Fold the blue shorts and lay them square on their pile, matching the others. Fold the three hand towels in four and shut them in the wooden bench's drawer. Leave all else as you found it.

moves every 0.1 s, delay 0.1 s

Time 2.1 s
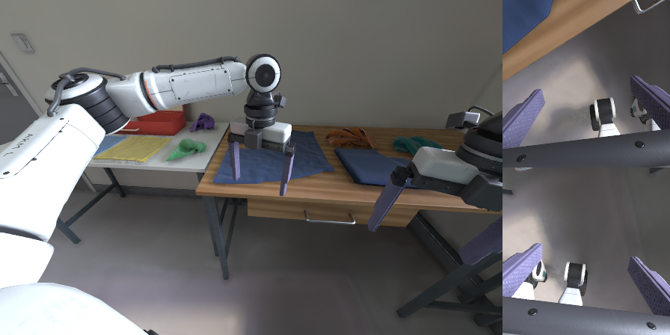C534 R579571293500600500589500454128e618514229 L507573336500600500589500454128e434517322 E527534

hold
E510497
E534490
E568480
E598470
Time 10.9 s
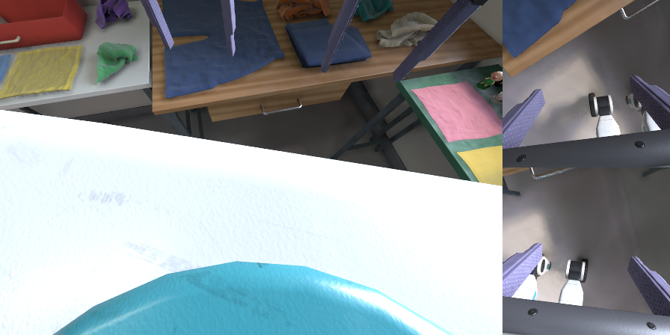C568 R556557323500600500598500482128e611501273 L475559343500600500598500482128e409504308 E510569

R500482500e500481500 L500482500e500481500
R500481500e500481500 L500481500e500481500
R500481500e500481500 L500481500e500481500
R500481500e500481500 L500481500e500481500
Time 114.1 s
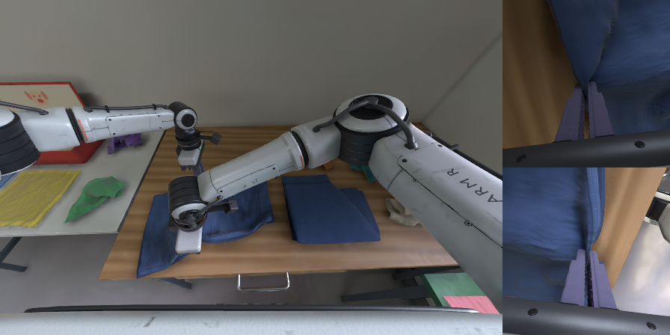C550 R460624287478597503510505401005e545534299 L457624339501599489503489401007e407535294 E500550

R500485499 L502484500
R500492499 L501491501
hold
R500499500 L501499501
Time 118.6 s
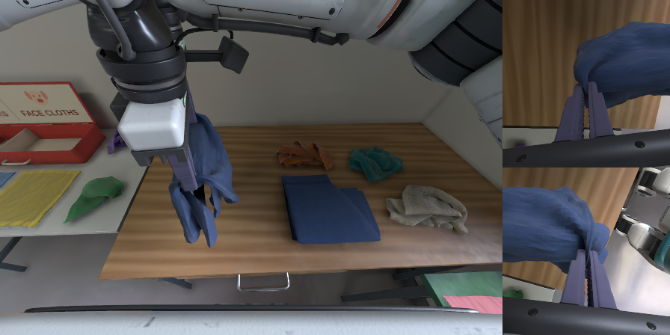C550 R474562292493600500521501402005e553504296 L464562343500600500521500402007e411506291 E500550

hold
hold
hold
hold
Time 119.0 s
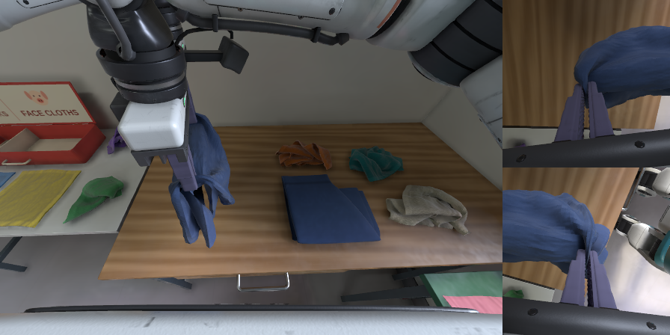C550 R474562292493600500521501402005e553504296 L464562343500600500521500402007e411506291 E500550

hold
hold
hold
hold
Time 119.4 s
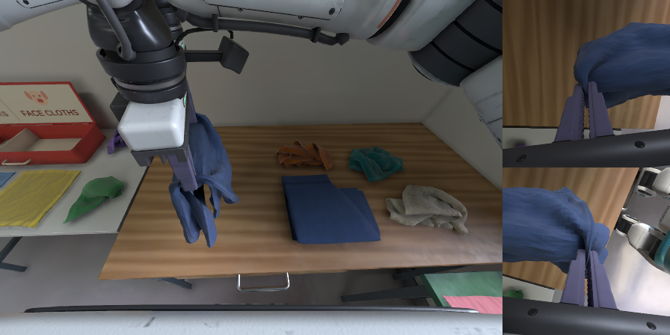C550 R474562292493600500521501402005e553504296 L464562343500600500521500402007e411506291 E500550

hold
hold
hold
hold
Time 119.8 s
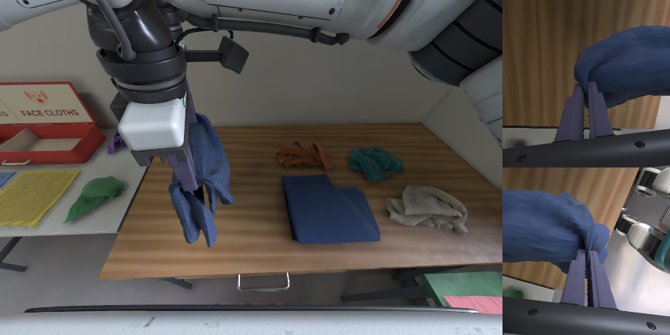C550 R474562292493600500521501402005e553504296 L464562343500600500521500402007e411506291 E500550

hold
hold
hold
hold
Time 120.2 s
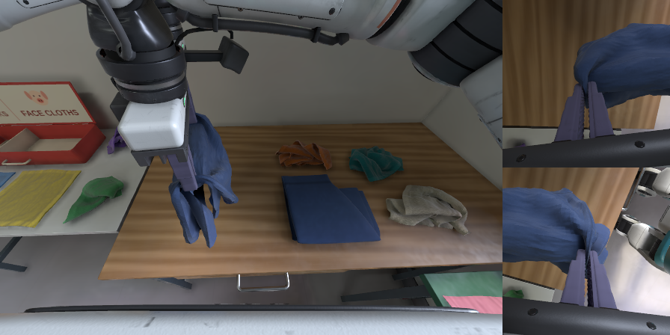C550 R474562292493600500521501402005e553504296 L464562343500600500521500402007e411506291 E500550

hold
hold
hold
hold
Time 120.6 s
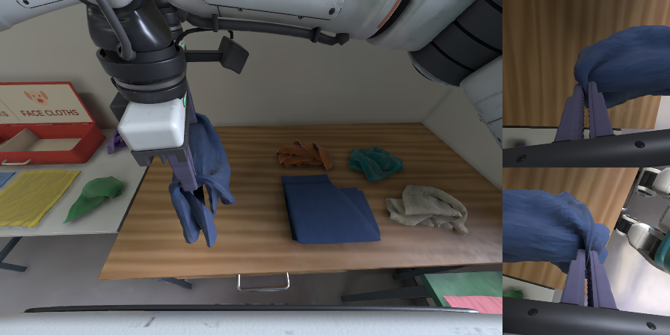C550 R474562292493600500521501402005e553504296 L464562343500600500521500402007e411506291 E500550

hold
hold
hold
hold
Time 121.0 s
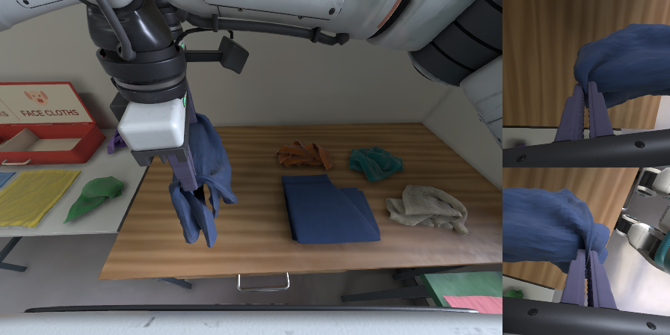C550 R474562292493600500521501402005e553504296 L464562343500600500521500402007e411506291 E500550

R505499502500497499500 L499499501501497500500
R511498505501494498500 L499498501501493499500
R516497507501490497500 L500497501501490498500
R520497509501488495500 L500497501502488497500
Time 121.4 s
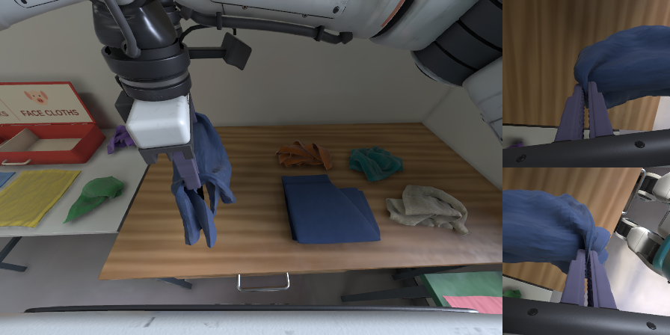C550 R477561294494600501527502404005e556504296 L464561343501600501527500404007e410506290 E500550

R522497510501487495500 L499496501502486497500e494495495
R523496511502487495500 L499496501502486498500
R523496510502487495500 L500496501502486498500
R523496510502487495500 L500496501501487497500
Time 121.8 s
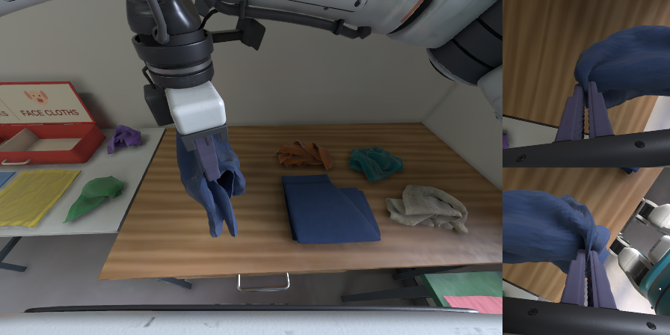C550 R486559298501600503545502411005e561504296 L464560344504600504546501411007e408504288 E500550

R522497511502487495500e511496499 L499496501501487497500
R522497512502487495500e512490496 L499497501502486498500
R522497513502487495500e513487494 L500497501502486498500
R523496514502487496500e514493496 L501496501503486497500
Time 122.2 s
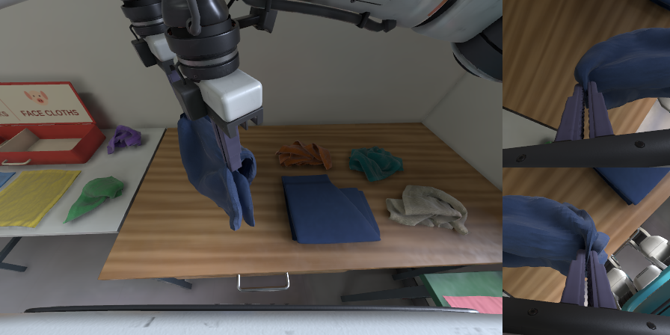C550 R496558303507600507562501422005e567501295 L464558344508599507562501422007e406504287 E500550

R523496515503487496500e516496497 L502496501504486497500
R523497516503487496500e517493495 L503497501504486498500
R523497516504487496500e518490493 L505497500504487498500
R523497517504487497500e519494494 L506497499504487498500
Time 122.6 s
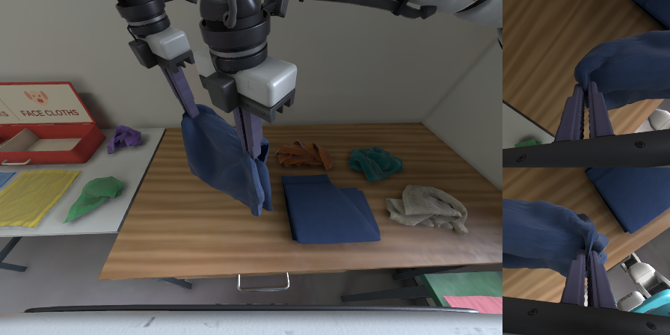C550 R505557310509599513577501436005e574498292 L466557344510599513577501436007e404503285 E500550

R523498518503487497500e519499495 L507497499504486498500
R523498519503487496500 L508498499504486498500
R524498519504487496500 L510498498504486498500
R524498520504487497500 L510498497504486498500
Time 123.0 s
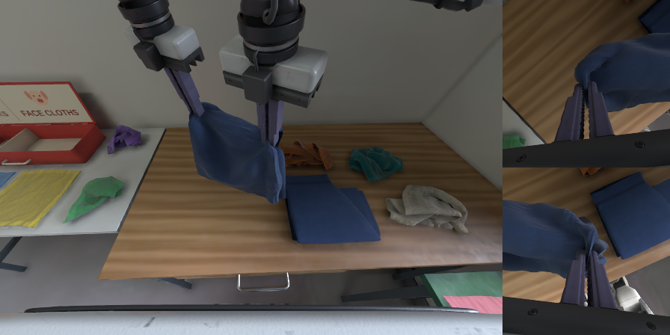C550 R515556318510597520588501453005e583499291 L470556343511597521588501452007e404501284 E500550

R524498521504487497500 L511499498504486498500
R525499522505487497500 L512500499505486499500
R525500523506487498500 L515500499506486499500
R526500523506488499500 L517500500506487499500e514488502
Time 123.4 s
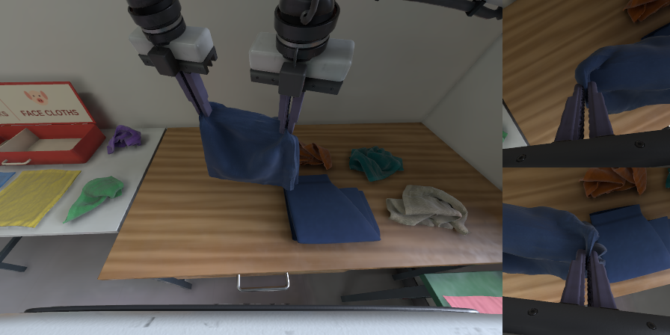C550 R525555327508595529596501471005e593502288 L476556342509595529596500471007e406498284 E500550

R527500524506488498500 L519500501506487500500
R526500525506488498500 L521500501506487500500
R526500525506488499500 L522500502506487500500
R525500524506488499500 L521500502505487499500
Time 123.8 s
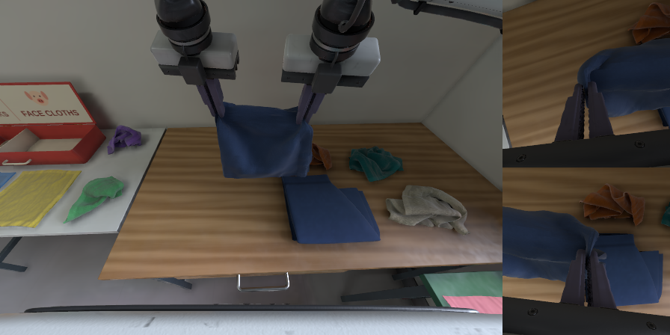C550 R535556337503593537599501490005e604506284 L485556343503592538599501490007e415494286 E500550

R521499520505490499500 L517500501504489499500
R514499514504494499500e512509494 L510500501503493500500
R507499507503497499500e506508498 L503500501502496501500
R503500503e502502499 L500500500
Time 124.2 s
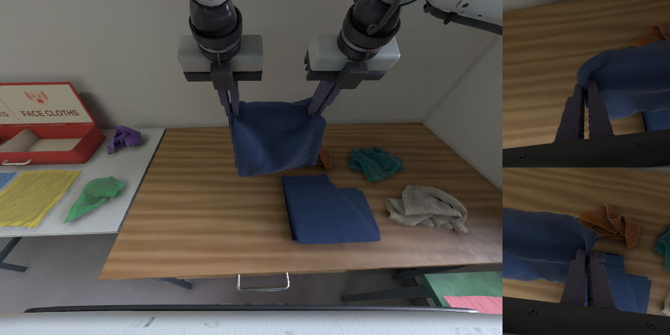C550 R543556344498590543600500503005e609510281 L491555343499590544600500503007e422492288 E500550

Re500500500
hold
hold
hold
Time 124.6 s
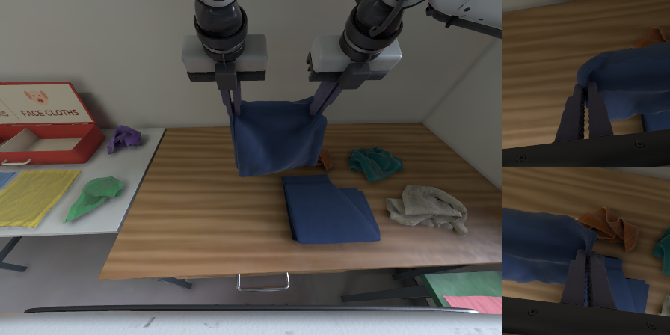C550 R543556344499590544600500504005e610510281 L492555343499590544600500503007e422492288 E500550

hold
hold
hold
hold
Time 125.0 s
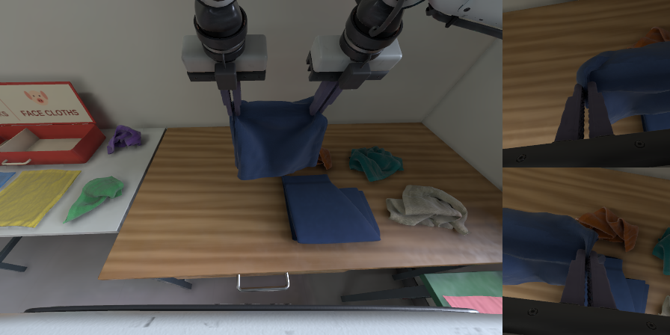C550 R543556344499590544600500504005e610510281 L492555343499590544600500503007e422492288 E500550

hold
hold
hold
hold
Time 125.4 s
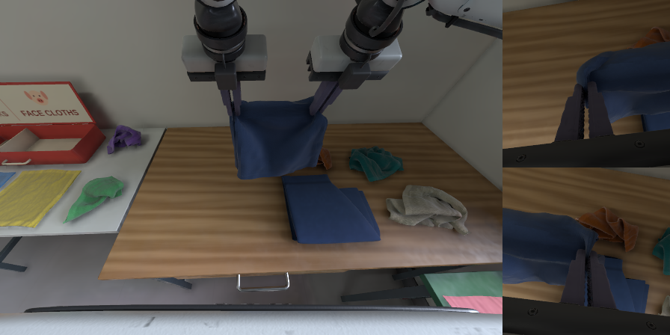C550 R543556344499590544600500504005e610510281 L492555343499590544600500503007e422492288 E500550

hold
hold
hold
hold
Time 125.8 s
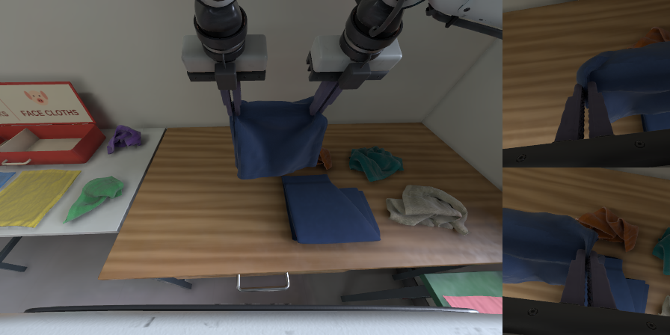C550 R543556344499590544600500504005e610510281 L492555343499590544600500503007e422492288 E500550

hold
hold
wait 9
B499500498
B492500487
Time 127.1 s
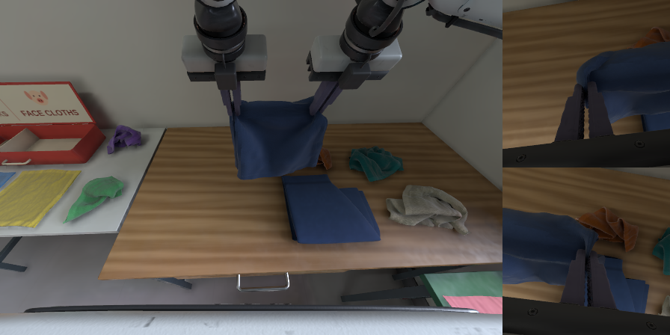C550 R543556344499590544600500504005e610510281 L492555343499590544600500503007e422492288 E500550

B482501469
R503498498 B472501453
L500499496 B465501442
R503498499 L500500498 B463502438
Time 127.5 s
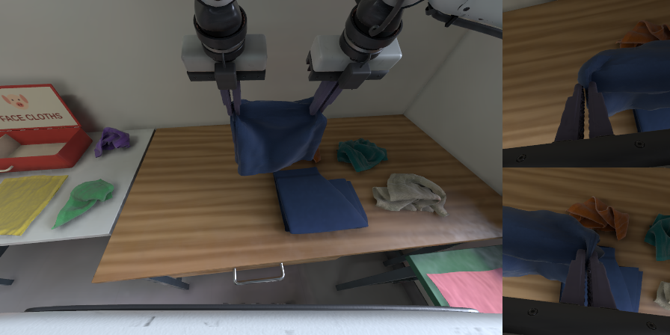C550 R543556344499590544600500504005e612510276 L492555343499590544600500503007e424492287 E500550

R501499500500501500500 L499500499 B465502442
L497500500500500500500 B472502453
B481501469
B492500486
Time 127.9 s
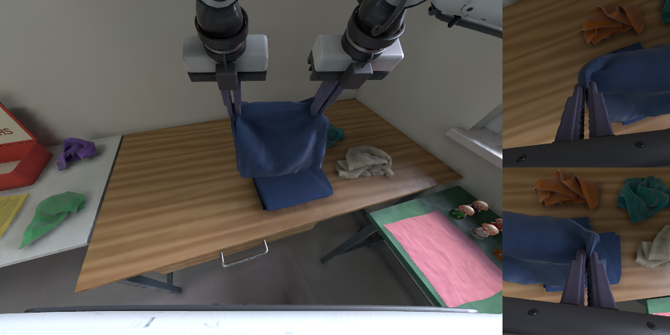C549 R543555345498590544600500504005e610511280 L492555343499590544600500503007e422492288 E500550

R499501503 L496502502
hold
L497501500
hold
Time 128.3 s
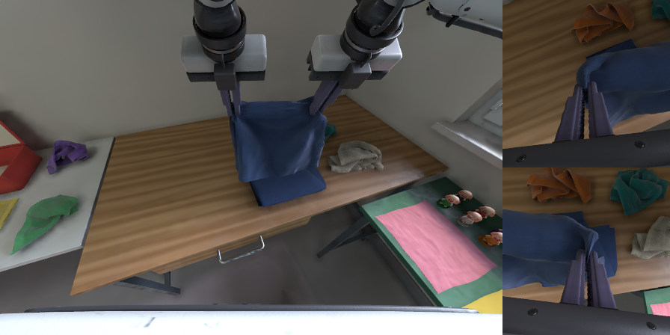C550 R543556345498590544600500503005e610510281 L492556343499590544600499503007e422492287 E500550

R501499499
hold
L498501500500499501500
R501499500
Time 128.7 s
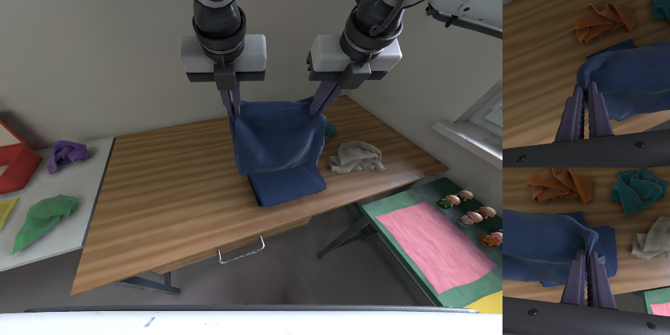C550 R543556345498590544600500503005e610510281 L492556343499590544600499503007e422492287 E500550

hold
R500500500500500500500 L500500500500500500500
hold
hold
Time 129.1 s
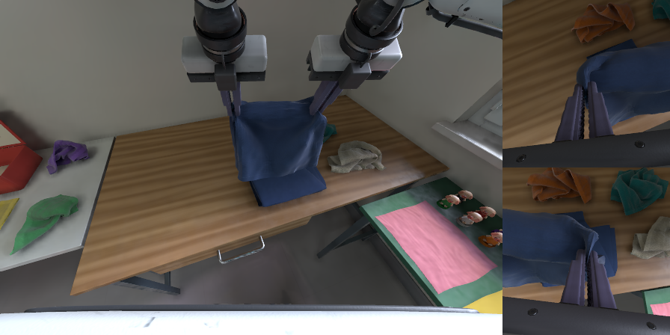C550 R543556344498590544600500504005e610511281 L492556343499590544600499503007e422492288 E500550

hold
hold
hold
hold
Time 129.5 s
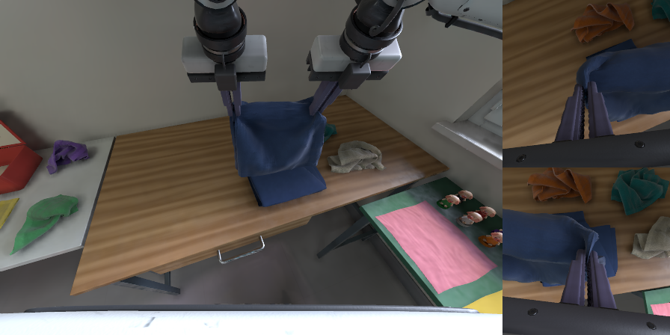C550 R543556345498590544600500504005e610511281 L492556343499590544600499503007e422492288 E500550

hold
hold
hold
hold
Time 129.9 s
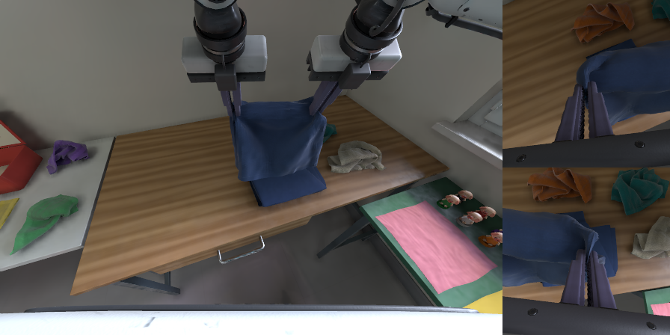C550 R543556345498590544600500504005e610511281 L492556343499590544600499503007e422492288 E500550

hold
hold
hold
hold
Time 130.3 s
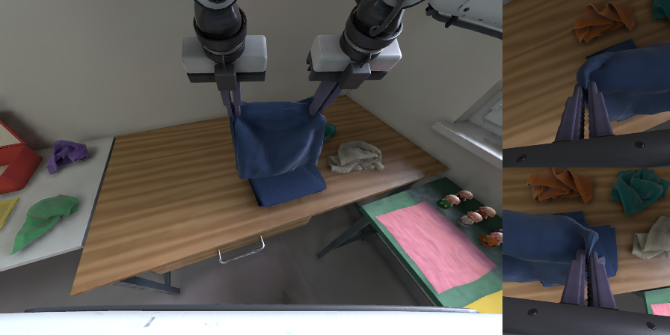C550 R543556345498590544600500504005e610511281 L492556343499590544600499503007e422492288 E500550

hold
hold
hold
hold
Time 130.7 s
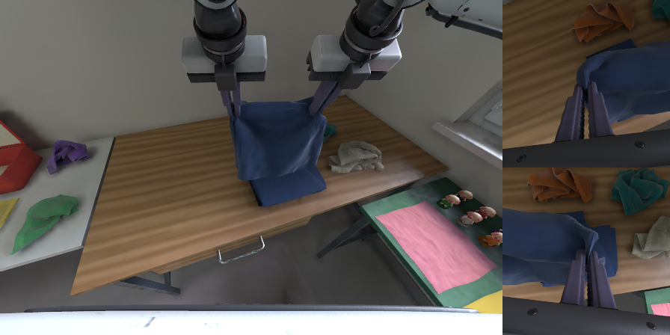C550 R543556345498590544600500504005e610511281 L492556343499590544600499503007e422492288 E500550

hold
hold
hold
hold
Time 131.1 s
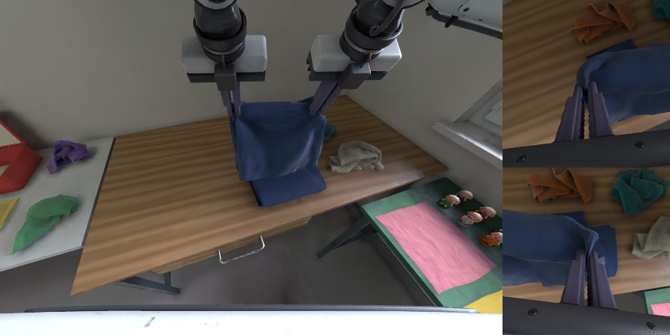C550 R543556345498590544600500504005e610511281 L492556343499590544600499503007e422492288 E500550

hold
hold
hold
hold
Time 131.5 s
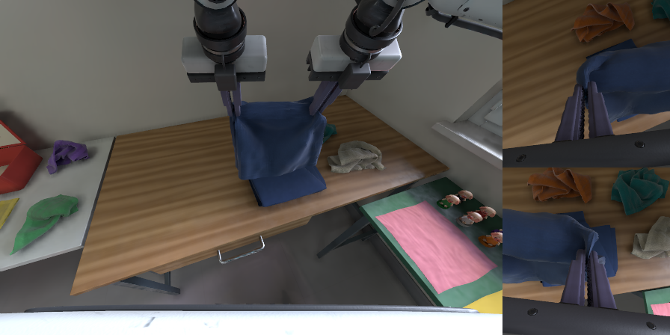C550 R543556345498590544600500504005e610511281 L492556343499590544600499503007e422492288 E500550

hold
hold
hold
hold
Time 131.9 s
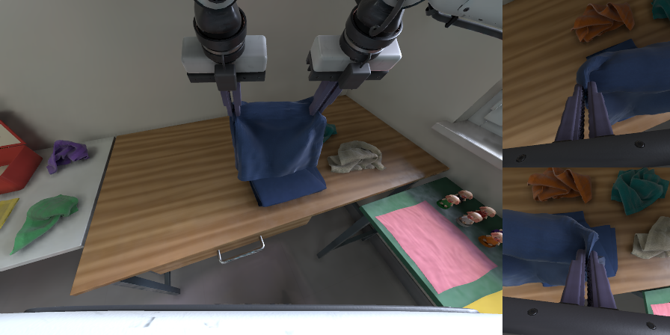C550 R543556345498590544600500504005e610511281 L492556343499590544600499503007e422492288 E500550

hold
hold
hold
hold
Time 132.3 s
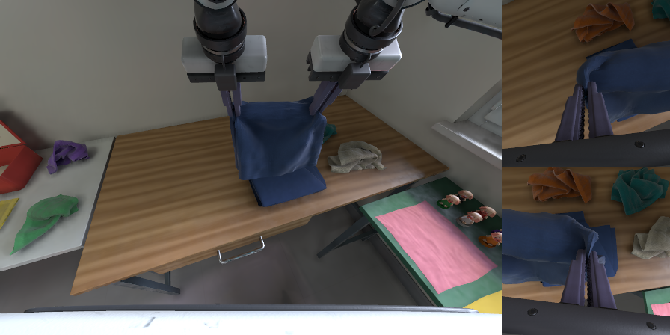C550 R543556345498590544600500504005e610511281 L492556343499590544600499503007e422492288 E500550

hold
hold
R501500507501500500500 L500500505501499500500
R502500515501499500500 L501500510501497501500
